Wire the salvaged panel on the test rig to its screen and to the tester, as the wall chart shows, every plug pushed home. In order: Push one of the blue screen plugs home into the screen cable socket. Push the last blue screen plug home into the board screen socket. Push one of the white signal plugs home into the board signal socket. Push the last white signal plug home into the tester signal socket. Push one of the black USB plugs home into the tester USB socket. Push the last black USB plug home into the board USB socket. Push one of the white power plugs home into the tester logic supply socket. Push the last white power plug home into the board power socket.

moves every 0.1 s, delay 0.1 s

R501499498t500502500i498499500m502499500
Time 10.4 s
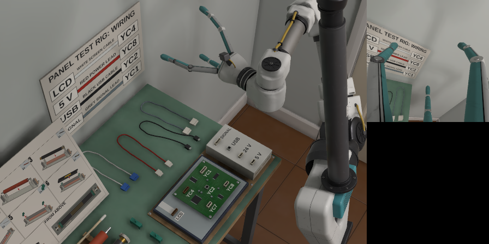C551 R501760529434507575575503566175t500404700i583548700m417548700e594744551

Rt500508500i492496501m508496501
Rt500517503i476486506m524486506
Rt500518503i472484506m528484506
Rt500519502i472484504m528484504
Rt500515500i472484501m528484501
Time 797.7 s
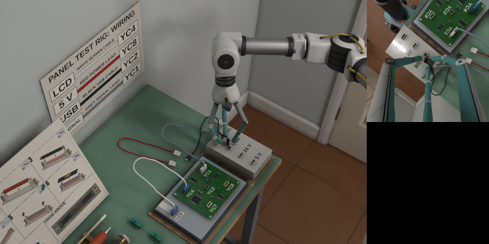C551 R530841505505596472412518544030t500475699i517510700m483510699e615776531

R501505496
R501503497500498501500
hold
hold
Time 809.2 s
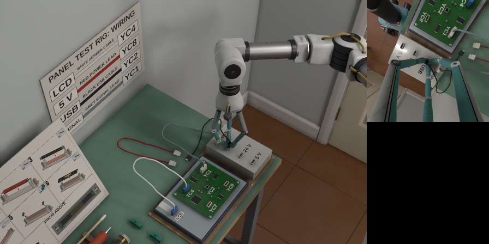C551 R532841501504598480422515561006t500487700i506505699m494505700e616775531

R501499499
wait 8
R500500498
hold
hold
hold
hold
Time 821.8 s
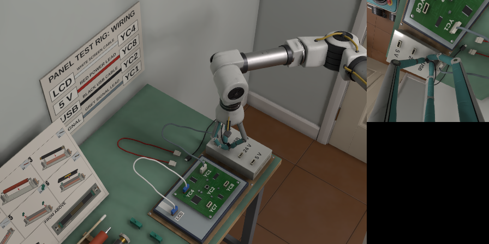C551 R531841501505600506422500563014t500486700i513497699m506513697e610773530

Rt500512499i474509496
Rt500517497i472507494
Rt500519494i480501494
Rt500520493i498494498
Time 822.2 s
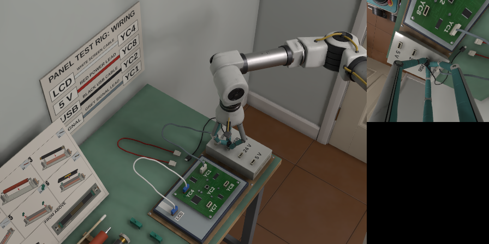C551 R531841500505600506422500562012t500492701i493513698m488506701e609773530

Rt500518491i508489499
Rt500515492i509488500m515491494
Rt500512492i510483499m514491494
Rt500512493i508480499
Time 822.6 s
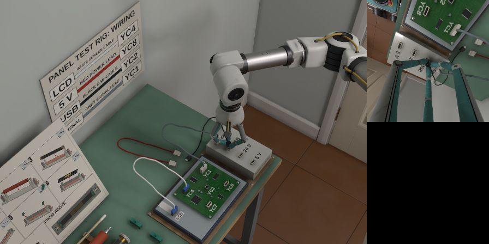C551 R531841500505600506422500563006t500492698i503509699m493509700e610773530

Rt500512495i504479497
Rt500513496i499476494m509490495
Rt500516498i492476492m508491496
hold
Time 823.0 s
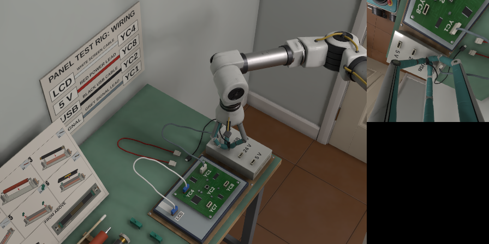C551 R531842501504600506422500563011t500488700i514497700m506506695e610773530

hold
hold
hold
hold
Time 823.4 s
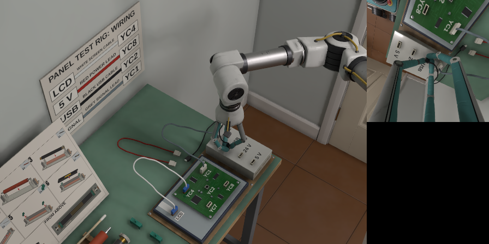C551 R531842501505600506422500563015t500491701i517492699m513505693e610773530

hold
hold
hold
hold
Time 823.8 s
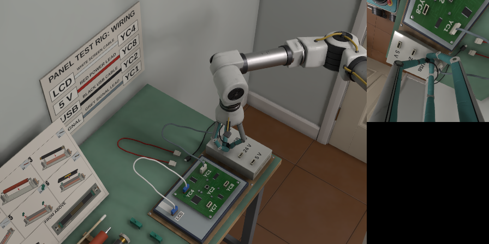C551 R531842500505600506422500563016t500491701i517491699m513505693e610773530

hold
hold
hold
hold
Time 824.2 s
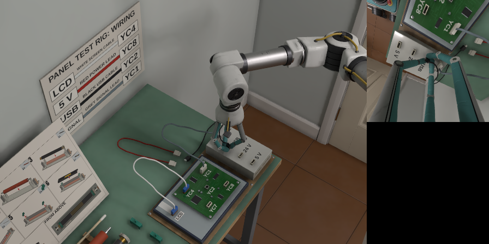C551 R531842500505600506422500563016t500491701i517491699m513505693e610773530

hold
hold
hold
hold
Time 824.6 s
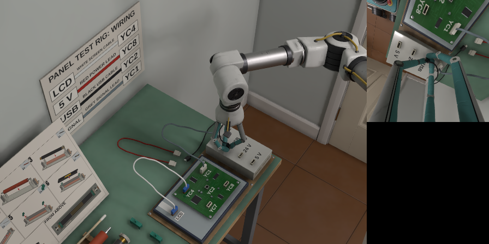C551 R531842500505600506422500563016t500491701i517491699m513505693e610773530

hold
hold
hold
Rt500486499i510506500m477514508
Rt500491497i515509500m475515510
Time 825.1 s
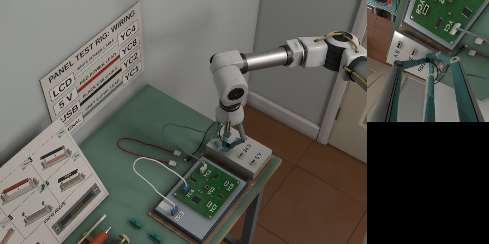C551 R531842500505600506422500563015t500490700i519491699m509506695e610773530

Rt500491496i514509499m475517509
Rt500485498i505508500m486506502
Rt500489501i492507500m494495498
Rt500493503i488507501m499491497
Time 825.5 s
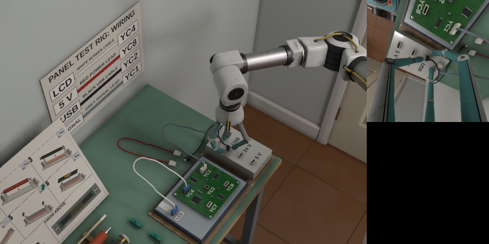C551 R531842500505600506422500563043t500472698i529503699m483519702e610773530

Rt500501502i490505501m501492498
Rt500502501i494503501m500495499
Ri497502500
Rt500501500
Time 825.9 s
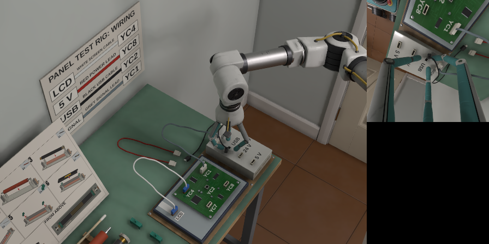C551 R531842500505600506422500563032t500473700i518509700m483511700e610773530

hold
Ri500501500
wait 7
Ri514508500
hold
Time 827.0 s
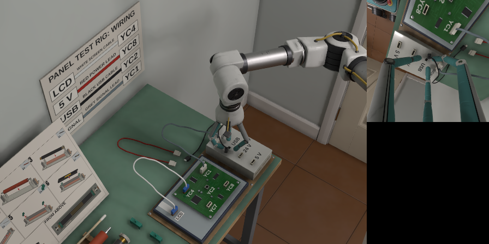C551 R531842500505600506422500563032t500473700i517510699m483510700e610773530

hold
hold
hold
hold
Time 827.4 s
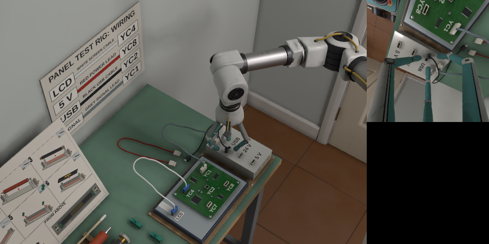C551 R531842500505600506422500563042t500473700i531518699m483510700e610773530

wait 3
R500496499
R500493499
R500487498
R500484498500499500500
R500484497501495499500
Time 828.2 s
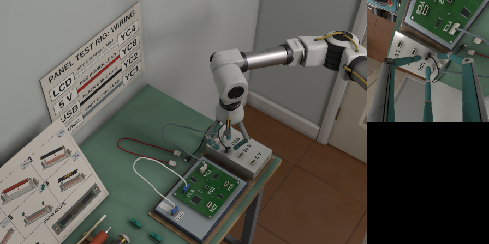C551 R531839500504600506422500563042t500473700i531518699m483510700e610772530

R498487496502489499500
R496490494503483499500
R495493493503478499500
R495494492503475499500
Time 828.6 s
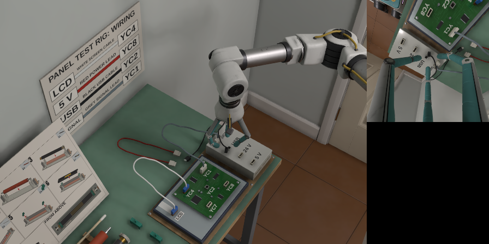C551 R530836500504600509414499550042t500473700i531518699m483510700e607770530

R495495491503474498500
R494495491503474498500
R494495492504474498500
R494495492504474499500
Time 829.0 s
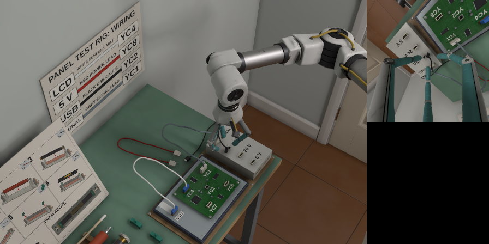C551 R528834498503599513403500524042t500473700i531518699m483510700e604769529

R494495492503475499500
R495496492503478499500
R496496494502483499500
R498497496502489499500
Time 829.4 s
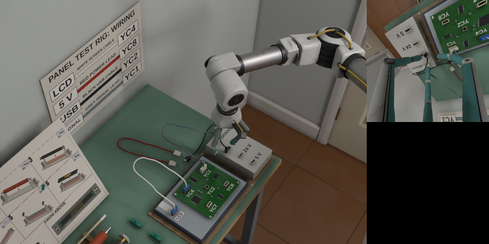C551 R526833496501599517400501499042t500473700i531518699m483510700e602767528

hold
hold
hold
hold
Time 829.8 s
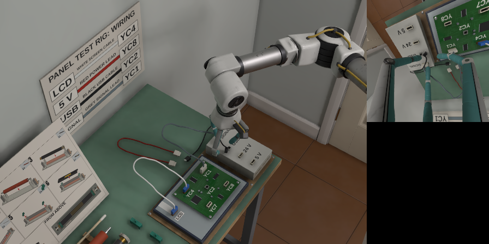C551 R526833496500598518400501495042t500473700i531518699m483510700e601767528

Ri484491501m514491498
Ri484491500
Ri483490500
Ri483490497
Ri487493498
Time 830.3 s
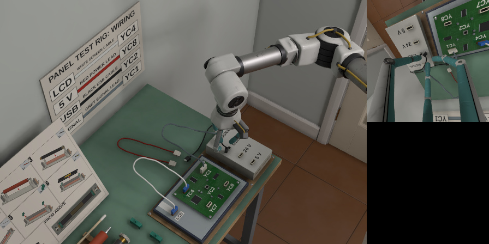C551 R526833496500598518400501495018t500473700i514508700m497502698e601767528

hold
hold
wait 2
R500501497
R501503496
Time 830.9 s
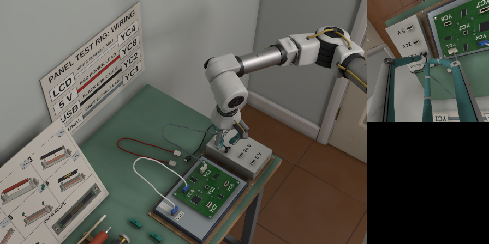C551 R526833496500598518400501495013t500473700i505503699m495501698e601767528

R501507493
R501509492
R501510492
R500511493
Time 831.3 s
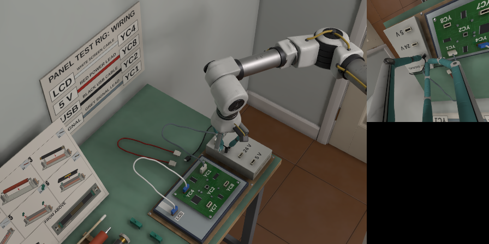C551 R526836494500598518400501495013t500473700i505503699m495501698e601768528

R501511496
R501511498
R501510500
R501510501
